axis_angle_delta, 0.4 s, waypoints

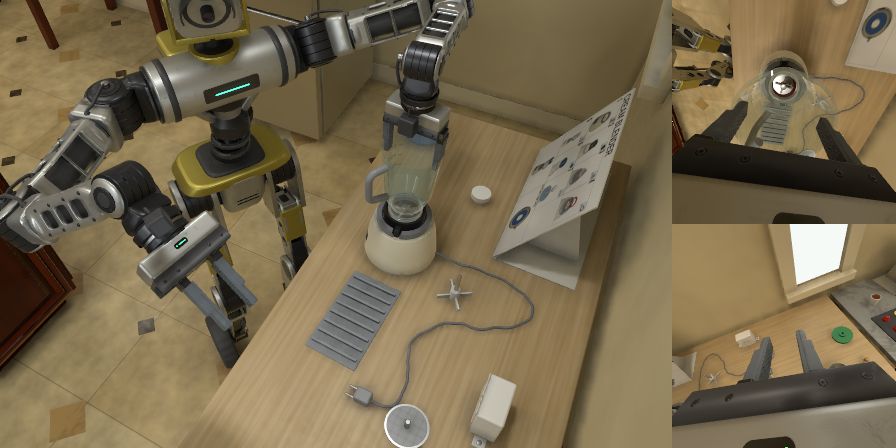R 626 -197 444, 80 32 -51, 36 -93 0, 34. L 386 257 309, 0 0 -100, 88 47 0, 96. Base. Camera 1006 -251 1047, -56 30 -77, 49 87 -1

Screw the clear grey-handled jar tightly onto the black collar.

right position: 0.0 0.0 0.0
left position: 0.0 0.0 -1.0; rotation: -0.54 0.84 -0.08 0.1; gripper: 11.0
base: 0.0 0.0 0.0
